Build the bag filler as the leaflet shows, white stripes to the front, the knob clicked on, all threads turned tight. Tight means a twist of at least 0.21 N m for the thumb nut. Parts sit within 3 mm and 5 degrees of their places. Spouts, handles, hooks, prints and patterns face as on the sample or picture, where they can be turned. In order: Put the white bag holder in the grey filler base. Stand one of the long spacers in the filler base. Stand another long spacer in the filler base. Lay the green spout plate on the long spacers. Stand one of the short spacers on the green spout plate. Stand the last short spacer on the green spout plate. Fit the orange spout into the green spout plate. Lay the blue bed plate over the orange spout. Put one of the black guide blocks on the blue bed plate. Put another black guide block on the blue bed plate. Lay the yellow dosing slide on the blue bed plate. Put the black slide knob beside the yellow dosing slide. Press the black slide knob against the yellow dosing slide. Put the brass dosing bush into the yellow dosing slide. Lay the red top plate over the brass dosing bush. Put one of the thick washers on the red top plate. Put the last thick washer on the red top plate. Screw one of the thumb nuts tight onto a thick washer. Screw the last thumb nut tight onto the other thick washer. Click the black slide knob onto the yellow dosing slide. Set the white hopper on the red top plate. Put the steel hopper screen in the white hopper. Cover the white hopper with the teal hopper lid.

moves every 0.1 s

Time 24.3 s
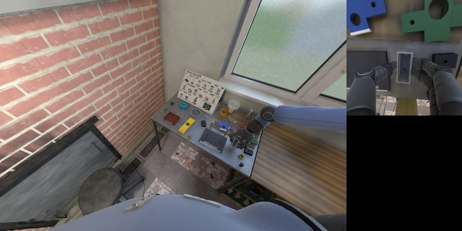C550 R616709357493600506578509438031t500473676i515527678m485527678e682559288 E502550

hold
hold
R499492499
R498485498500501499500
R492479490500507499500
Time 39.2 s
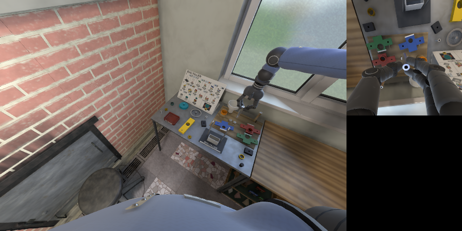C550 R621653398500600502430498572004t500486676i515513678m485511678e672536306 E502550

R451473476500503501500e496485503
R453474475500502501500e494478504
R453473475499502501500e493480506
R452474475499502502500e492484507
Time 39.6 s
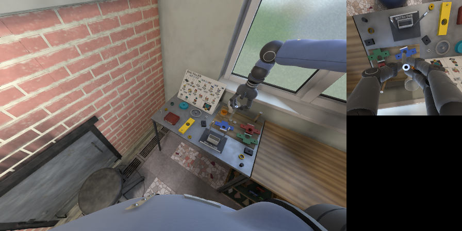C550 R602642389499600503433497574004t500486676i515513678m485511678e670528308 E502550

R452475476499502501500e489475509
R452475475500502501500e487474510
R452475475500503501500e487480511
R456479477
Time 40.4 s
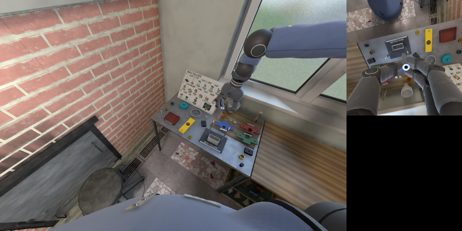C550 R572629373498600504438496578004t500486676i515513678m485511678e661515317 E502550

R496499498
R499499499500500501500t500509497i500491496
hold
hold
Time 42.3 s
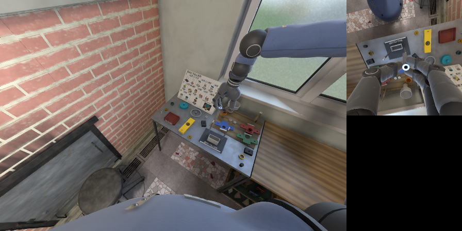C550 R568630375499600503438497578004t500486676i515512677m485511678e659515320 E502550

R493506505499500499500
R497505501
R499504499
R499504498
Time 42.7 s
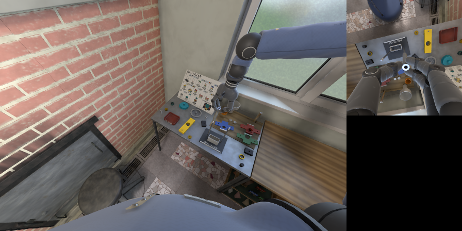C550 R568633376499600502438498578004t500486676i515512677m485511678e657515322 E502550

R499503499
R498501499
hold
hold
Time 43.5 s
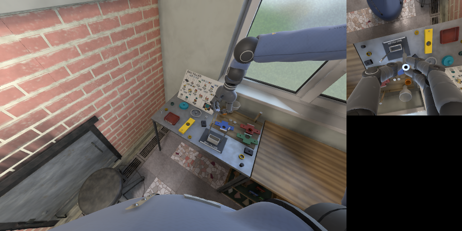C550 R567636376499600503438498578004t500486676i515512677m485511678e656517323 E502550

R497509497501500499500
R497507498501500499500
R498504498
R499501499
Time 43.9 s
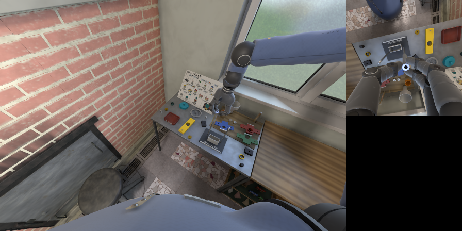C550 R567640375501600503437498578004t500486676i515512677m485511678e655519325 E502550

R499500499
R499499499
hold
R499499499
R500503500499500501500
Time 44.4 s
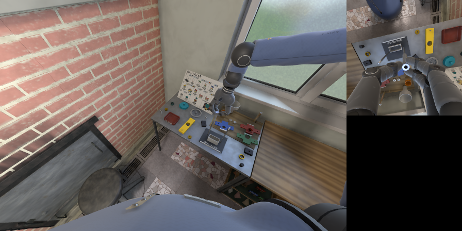C550 R567640375501600504437498578004t500486676i515512677m485511678e655519325 E502550

R501509501
R502515501499500501500e504509499
R501519500e501512502
R499526500e501516504
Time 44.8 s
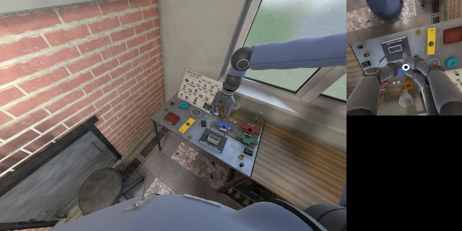C550 R568646376499600502437498578004t500486676i515512677m485511678e656522326 E502550

R498534499e500521506
R499537499e500522506
R499537499e500523506
R499538499e499524506
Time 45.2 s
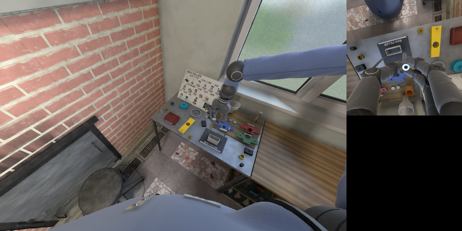C550 R568662376499600502437498578004t500486676i515512677m485511678e654531329 E502550

R499539498e497525507
R499538498e499524505
R499536499e499524504
R499531499e498521504
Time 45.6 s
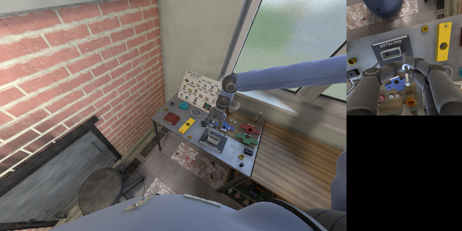C550 R568679376499600502437498578004t500486676i515512677m485511678e652541333 E502550

R499524499e498517503
R499515499e500512501
R499510498e500509500
hold
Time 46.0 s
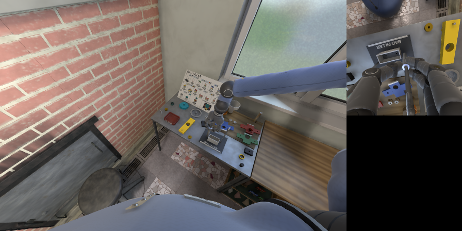C550 R568687376499600502438498578004t500486676i515512677m485511678e651545334 E502550

hold
R499498499
hold
Rt500507497i500494498m500496498
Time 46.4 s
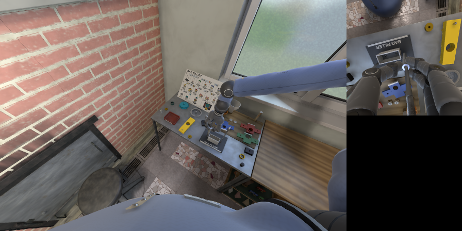C550 R568686376499600502438498578003t500486676i515512677m485511677e651544334 E502550

Rt500502499i500498499m500498499
Rt500499500i500501500m500501500
Rt500498500i500502500m500502500
Rt500497500i500503500m500503500
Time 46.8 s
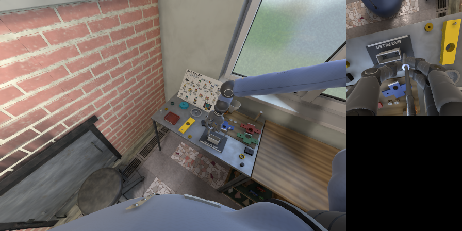C550 R568686376499600502437498578006t500484677i515514678m485512678e651544334 E502550

Rt500496500i500504500m500504500
Rm500504500
hold
Rm500502500
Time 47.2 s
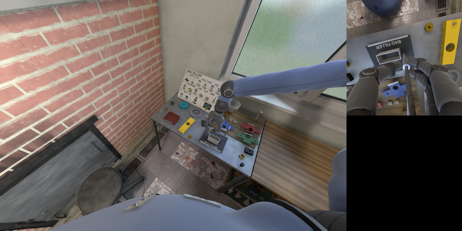C550 R568686376499600502437498578014t500480677i515517678m485517678e651544334 E502550

Rm500502500
Ri500501500
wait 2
R499492499t500498500i500503500m500502500
R499483499e503489497
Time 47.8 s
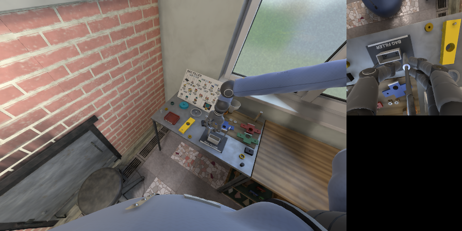C550 R568686376499600502437498578017t500480677i515519678m485519678e652544334 E502550

R499471499m500502500
R498462500
R499458499
R499454499e508475489
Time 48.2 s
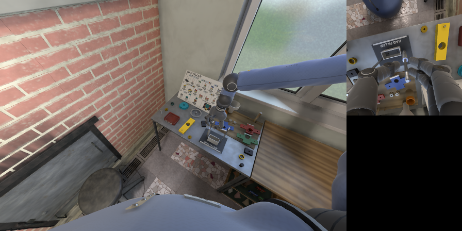C550 R568673376499600503438497578020t500478677i515521678m485520678e654537331 E502550

R499453499e504473491
R501454500e506475489
R514459505499498500500e512480482
R529467509499495500500e517486476
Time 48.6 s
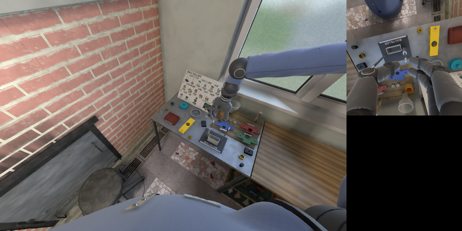C550 R569656376499600503437497578020t500478677i515521678m485521678e657526325 E502550

R542482514499494499500e520495475
R549496517500495499500e520503476
R551507518500496499500e518508479
R550510518500496499500e515509482
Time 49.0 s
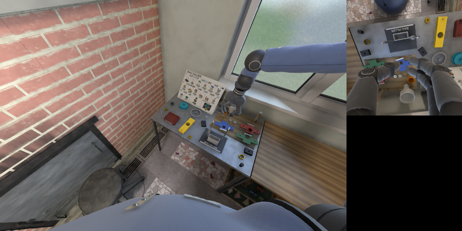C550 R590651384499600502431498572020t500478677i515521678m485521678e665526315 E502550

R550512517500496499500e513510484
R550513517500496499500e512511486
R550513517500496499500e509508489
R550513517501496499500
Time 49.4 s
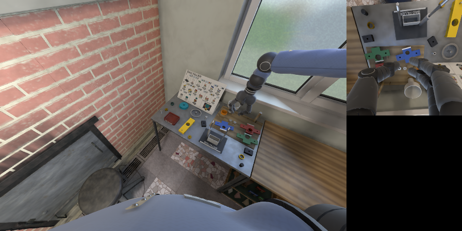C550 R609657390499600501427499568020t500478677i515521678m485521678e669529309 E502550

R550513517501496499500
R549512516501496499500
R549513516500496499500e504519498
R549513517500496499500
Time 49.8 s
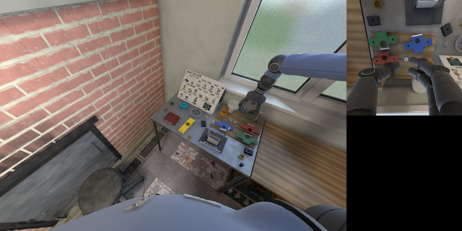C550 R633664399499600500423499563020t500478677i515521678m485521678e672534306 E502550

R549513517501496499500
R549513517501496498500
R549513517501496498500
R549513518501496499500
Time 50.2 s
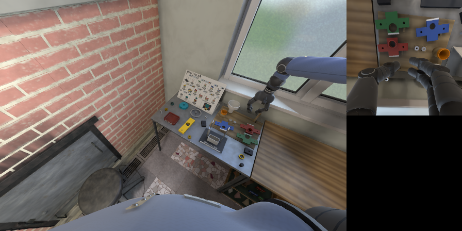C550 R652669405499600500419499559020t500478677i515521678m485521678e671539307 E502550

R549514517500496499500e492519515
R547514516500496499500
R542515514501496499500
R534514512501497499500
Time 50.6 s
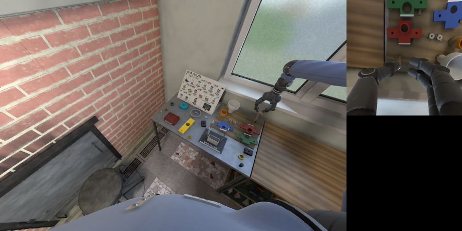C550 R675678413499600500415499553020t500478677i515521678m485521678e668546313 E502550

R523512507501498498500
R511509504501498498500
R503504501
hold
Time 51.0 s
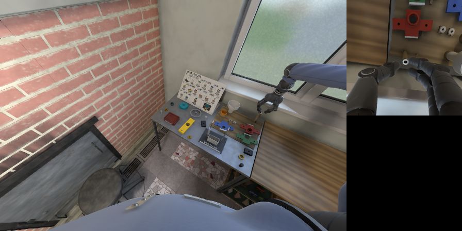C550 R682682415500600500414500551020t500478677i515521678m485521678e666549316 E502550

hold
hold
hold
hold
R499503498
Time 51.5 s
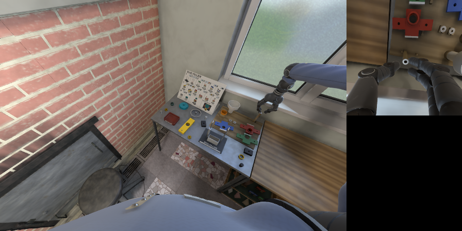C550 R682682415501600500414500551020t500478677i515521678m485521678e666549316 E502550

R499508497t500501500
R499511497500500501500t500504499i500498500m500498500
R499512498t500501500m500499500
R500511499t500504499m500497500
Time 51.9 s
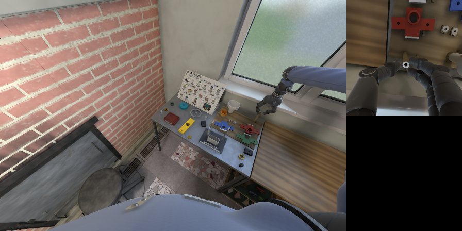C550 R683687415500600500414500551018t500480676i515520678m485520678e666552317 E502550

R499508498t500499500m500500501
R498504498
Rm500501500
hold
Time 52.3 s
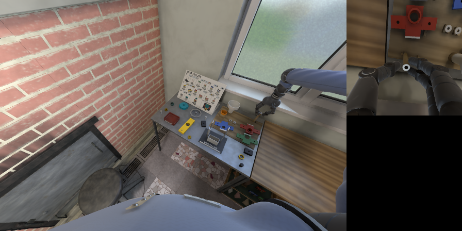C550 R683690415500600500414500551017t500480676i515519678m485519678e665553317 E502550

Rt500504500i500497500m500495499
Ri500496500m500495500
Rt500504500i500496500m500495500
Rt500504500i500496500m500495500
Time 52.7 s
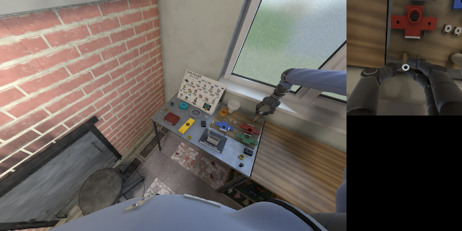C550 R683690415500600500414499551009t500483676i515516678m485515678e665553317 E502550

Rt500504500i500496500m500495500
Rt500499500i500499500m500498500
Rt500503499i500498499m500498499
Rt500507497i500495498m500495498
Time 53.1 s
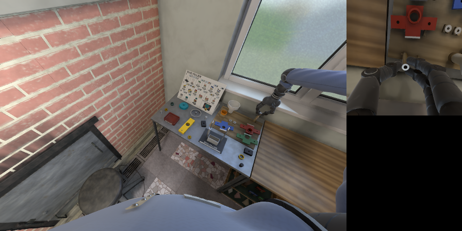C550 R683690415500600500414499551007t500484677i515514678m485513678e665553317 E502550

Rt500511495i500493497m500493497
hold
Rt500509496i500491497m500493497
Rt500509497i500492497
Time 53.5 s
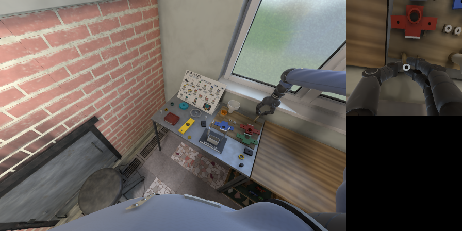C550 R683690415500600500414499551003t500487675i515514678m485511677e665553317 E502550

hold
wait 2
R499497499
hold
R499497499
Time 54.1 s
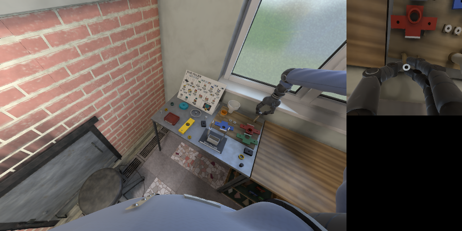C550 R683690415500600500414499551003t500487676i515514678m485511677e665553317 E502550

hold
hold
R499491498
R499484498
R498478498
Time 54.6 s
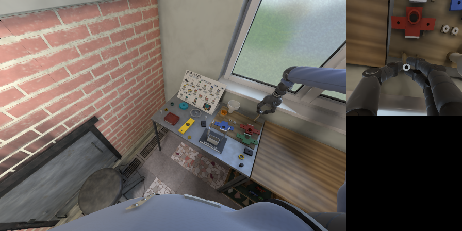C550 R682686415500600500414499551003t500487676i515514678m485511677e666552316 E502550

R494476495499498500500e501498499
R485472491499496500500
R474470485500494500500
R466468480500492500500
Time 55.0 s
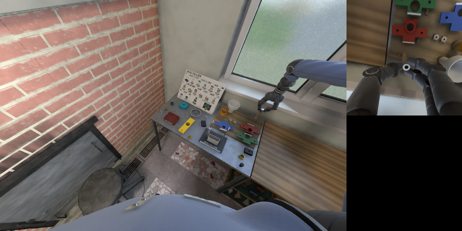C550 R677676412500600500411500547003t500487676i515514678m485511677e670546310 E502550

R461469476499491501500
R457470475499491501500
R456472475499492501500e507485486
R457474476499492501500e504483490
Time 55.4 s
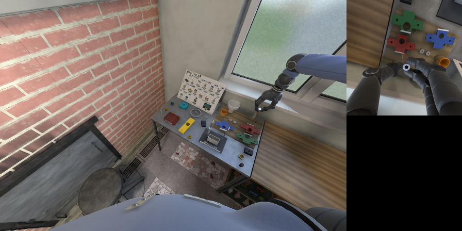C550 R658663401500600500406500534003t500487676i515514678m485511677e675540301 E502550

R457473476499492501500e504486490
R457473475499492501500e505492489
R456472474499492502500e504491490
R456473474499491502500
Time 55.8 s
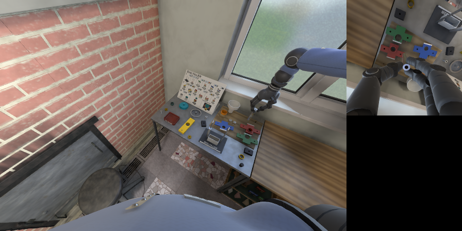C550 R640652391499600501403499522003t500487676i515514678m485511677e678535295 E502550

R456473475499491501500
R455473474499492501500
R455472475499492501500
R456473474499491501500e499491499
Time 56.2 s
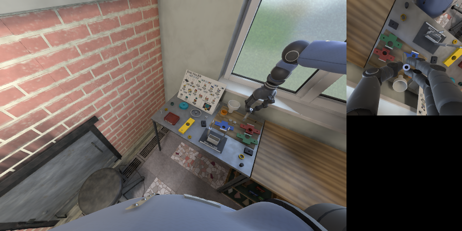C550 R622641381498600501400498510003t500487676i515514678m485511677e679531292 E502550

R455473474499491502500e498488500
R455473474499492502500
R455473475499492501500
R454476474499491501500
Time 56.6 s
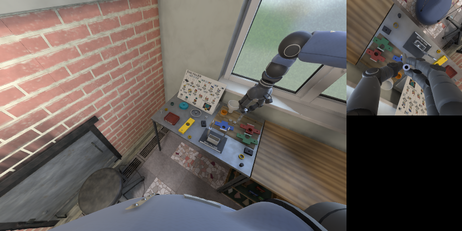C550 R604630371497600501400497498003t500487676i515514678m485511677e678526292 E502550

R454479474499490501500e493487509
R458487476499490501500e491482510
R464496480499491501500e489477510
R476505487499492501500e493485507
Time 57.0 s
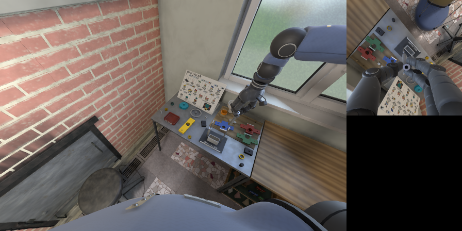C550 R589626362497600500401497484003t500487676i515514678m485511677e674518297 E502550

R489510494499495501500e498497503
R496508498e502505500
R499503498
hold
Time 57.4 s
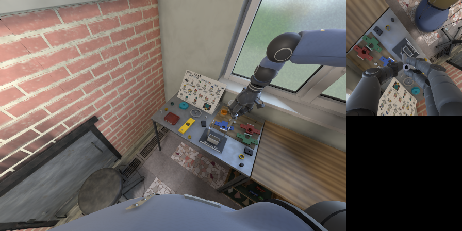C550 R587629361496600499402496481003t500487676i515514678m485511677e673517299 E502550

hold
hold
hold
hold
hold
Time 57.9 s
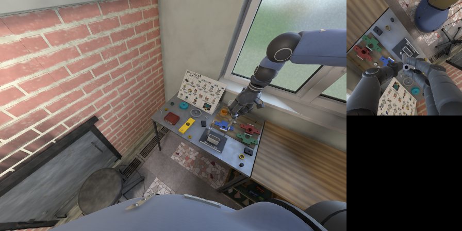C550 R587629361496600499402496481003t500487676i515514678m485511677e673517299 E502550

R499499499
hold
hold
R498498499
hold
hold
R498499499
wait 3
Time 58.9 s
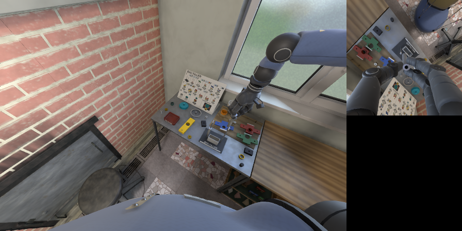C550 R587630361496600499402496481003t500487676i515514678m485511677e673517299 E502550

R504499500
R509501501499500500500
R509504501
R505506501499500500500
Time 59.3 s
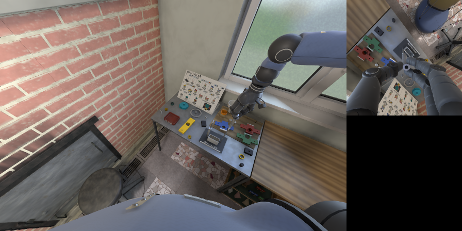C550 R590631362496600498402495481003t500487676i515514678m485511677e674518298 E502550

R502506500
R499504499
R498503499
R498503499
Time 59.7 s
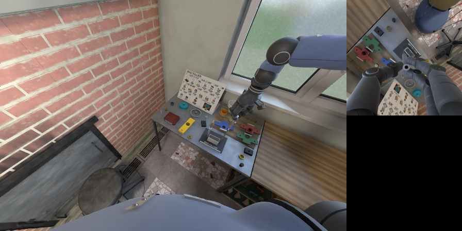C550 R591634362496600497402495481003t500487676i515514678m485511677e674520298 E502550

hold
hold
hold
R499503497
R499508496501500500500
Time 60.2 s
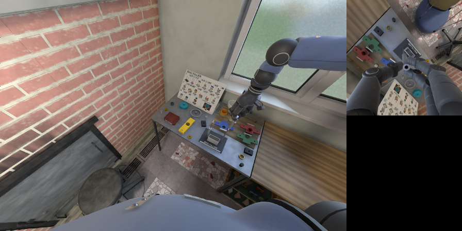C550 R591634362496600498402495481003t500487676i515514678m485511677e674520298 E502550

R500510496502500500500
R500508496e505505494
R499506497501500501500e502502496
R498504499e502503497
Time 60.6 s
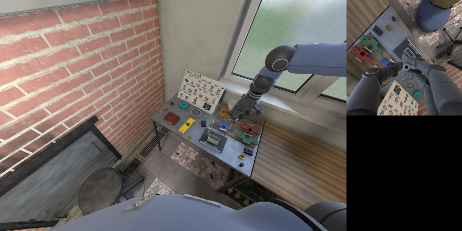C550 R591639361495600499402495481003t500487676i515514678m485511677e675522297 E502550

Re502505498
hold
hold
R499499498
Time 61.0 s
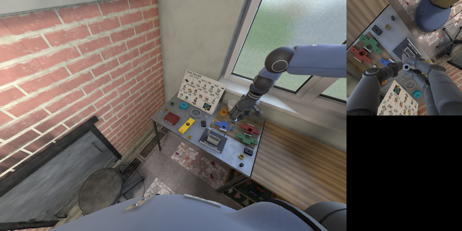C550 R591640361495600499402495481003t500487676i515514678m485511677e675523297 E502550

hold
hold
R499499499
R500499499
hold
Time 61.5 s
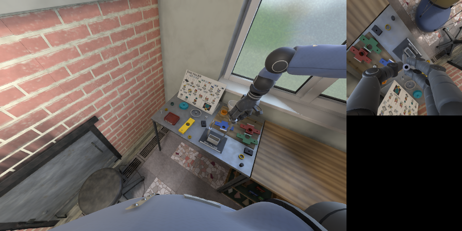C550 R591641361495600499402495481003t500487676i515514678m485511677e675523297 E502550

hold
hold
R498503500499500499500
R498509502
R498515503498500499500
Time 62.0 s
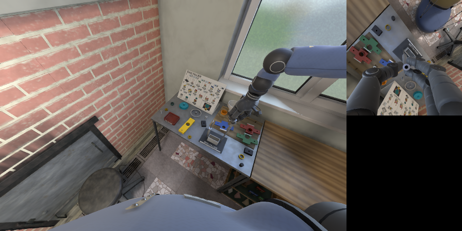C550 R591642361495600499402495481003t500487676i515514678m485511677e674524299 E502550

R498519501
R498526500
R499534499e500516506
R499537499e498515508
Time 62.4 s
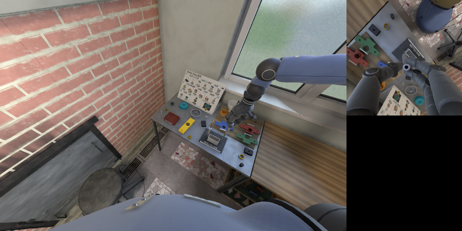C550 R591654362496600497402495481003t500487676i515514678m485511677e673528303 E502550

R498538499e497517509
R499538499e499520507
R499538498e499521507
R499537499e497520508
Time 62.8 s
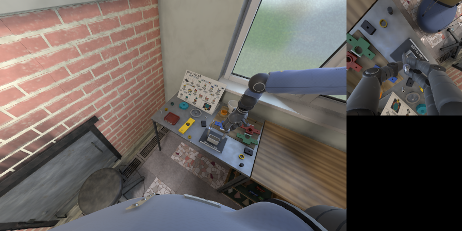C550 R591671362496600497402495481003t500487676i515514678m485511677e671536308 E502550

R499537499
R499532499e501525502
R499523499e503527498
R499515498
